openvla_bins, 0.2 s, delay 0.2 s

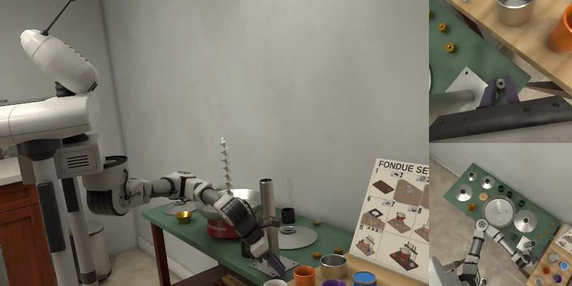R 195 370 1256, 62 78 12, -6 20 -98, 18. Base. Camera 652, -11 -98 -19

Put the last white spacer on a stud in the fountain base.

105 99 134 130 133 137 0 128 128 128
